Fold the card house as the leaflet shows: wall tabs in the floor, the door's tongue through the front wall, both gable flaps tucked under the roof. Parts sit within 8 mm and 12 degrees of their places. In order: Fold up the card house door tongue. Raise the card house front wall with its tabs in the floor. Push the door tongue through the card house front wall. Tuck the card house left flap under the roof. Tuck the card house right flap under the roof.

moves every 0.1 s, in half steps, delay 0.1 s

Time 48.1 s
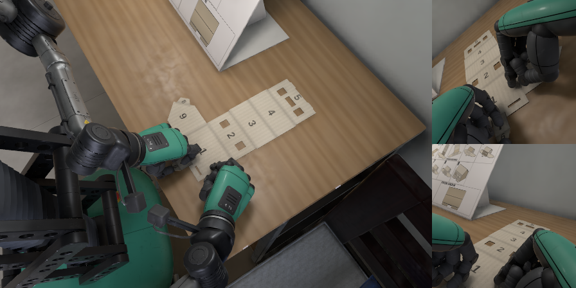C565 R494662310475577559563466570000t521544581i517548625m506543574r490540566l478539560e432619209 L474666314503600501415503448006t517467605i518436605m507457572r490460563l479461557e407626373

Ri498506501 Lm500500497r500500497
Lm500500497r500500497l500500498
Ri498506501 Lm500500497r500500497l500500498
Ri498507501 L498512501495500510500m500500497l500500498
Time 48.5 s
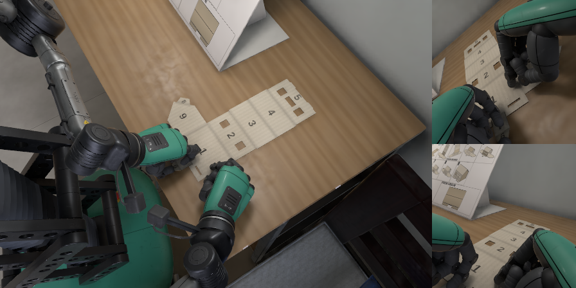C565 R494662310475577559563466570000t521544581i517549625m506543574r490540566l478539560e432619209 L474666314503600501415503448005t517467605i518436605m507457568r490460560l479461554e407626373

L500512500492502517500m500500497r500499498l500499498
L500510500491502520500t501498499m500500497r500499498
Ri497507501 L500510500490500521500m500499498l500499499
Ri497508501 L500510500490500521500r500499499l500499499
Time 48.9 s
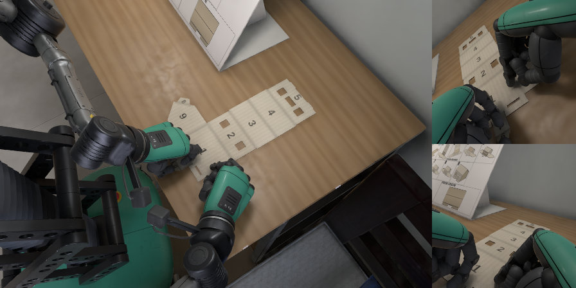C565 R494662310475577559563466570000t521544581i517549625m506543574r490540566l478539560e432619209 L474665314494600496415493448004t518466605i518438604m507456564r490459557l479460552e408626373

L498510501490500521500t500498500i500501502r499498500
L498510501490502521500m500500501l500500501
Ri497508501 L500512500490502521500
Ri497508501 L500512500490500521500i500502501m500500502r500500501
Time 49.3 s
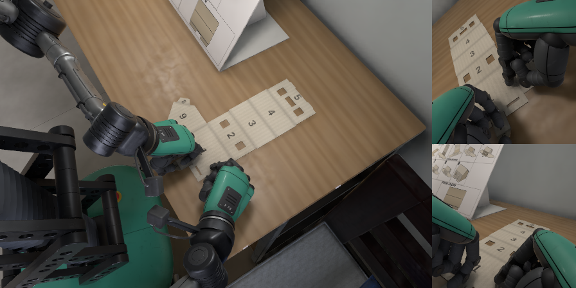C565 R493662310475577559563466570000t521544581i517550625m506543574r490540566l478539560e432619209 L474664314483598489416479450004t518466605i518438605m507456564r490458557l478459552e409626372

L500512500490500521500t500498499
Ri497509501 L498514501489502524500
L497514499488502522500
Lt500497499i500501501
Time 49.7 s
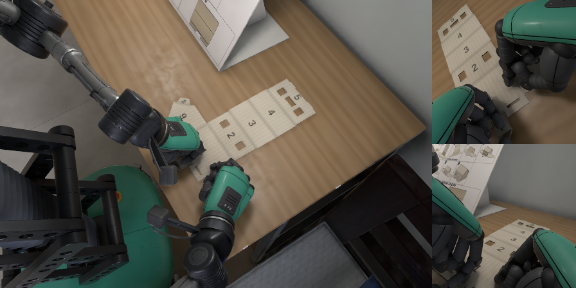C565 R493662310475577559563466570000t521544581i517550625m506543574r490540566l478539560e432619208 L475664314472594482419467451003t518466606i518440605m507456565r490458558l478459553e410626371

L496518498496500509500i500501501m500500499r500500499
Li500501501m500500498l501500499
Ri497509501 Lt500497498i500501501r500499498l500499499
Ri497510502 Li500501501m500499499l500499499
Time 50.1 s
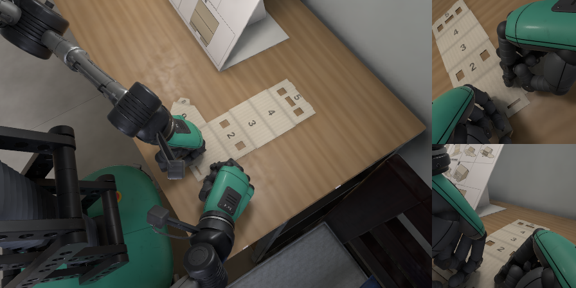C565 R493662310475577559563466570000t521544581i517550625m506543574r490540566l478539560e432619208 L475663314470593480420464451002t518465606i519441605m507456564r490458557l478459552e410626371

L493516497500502504500t500497499
L495512496506502494500t500499500i500500502m500500503r500501502l501501502e498498508
Ri497511502 L495506496511502484500t500502501i500498503m500502507r500502506l500501503
L498500497515500479500t500503501i499497502m499500507r500502508l501503506
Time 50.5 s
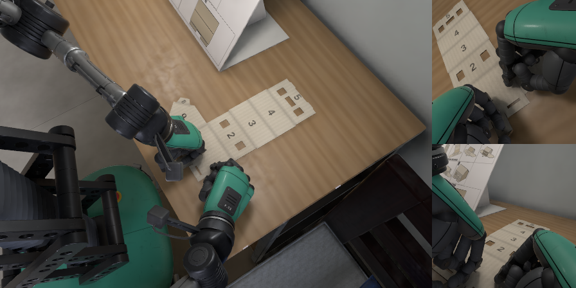C565 R493662310475577559563466570000t521544581i517550625m506543574r490540566l478539560e432619208 L475664314474595484419469451001t518464605i519441606m507455565r490458558l478459552e410625372

L501496497516500476500t500503501i499497502m499500506l501502506
L499494498514500474500m500500502r500501503
L493498497516500473500m500500502r500500502
L491504494516500473500i500501499m500500502l500500501
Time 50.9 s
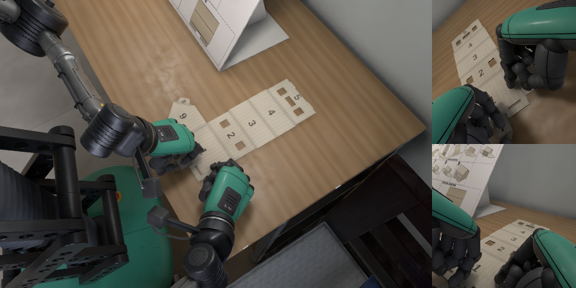C565 R493662310475577559563466570000t521544581i517550625m506543574r490540566l478539560e432619208 L474663314492600495415490448006t518467606i518438608m506456572r490460565l479461559e409626373

L491506494514500477500r500500501
L495504496509500487500
hold
hold
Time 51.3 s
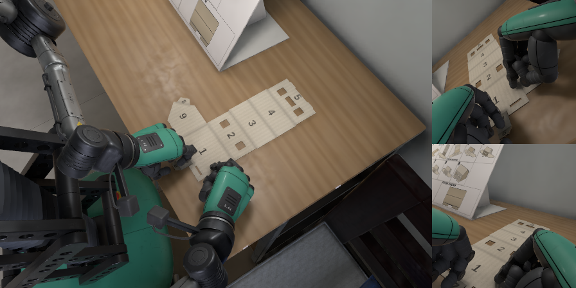C565 R493662310475577559563466570000t521544581i517550625m506543574r490540566l478539560e432619208 L473663313505600503415506448006t518468606i518438608m506456574r490460566l479461560e408626373

hold
hold
L500502504503500493500
L502506506505500490500
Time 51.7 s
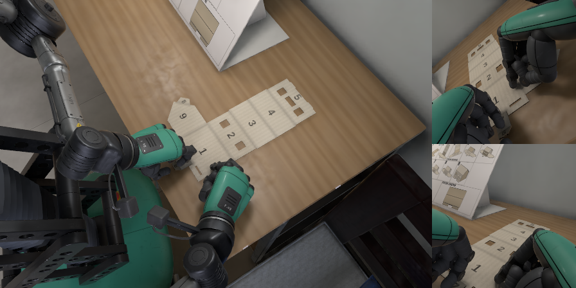C565 R493662310475577559563466570000t521544581i517550625m506543574r490540566l478539560e432619208 L473663313507600504415508448006t518468606i518438608m506456574r490460566l479461560e407626373

L502510506
L505510504501500497500
L508506505
hold
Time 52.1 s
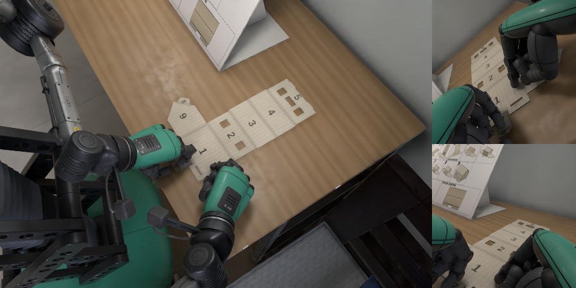C565 R493662310475577559563466570000t521544581i517550625m506543574r490540566l478539560e432619208 L474665314511599506415512449006t518468606i518438608m506456574r490460566l479461560e407626374

L508502505
L508500505
L508498505
L507494503
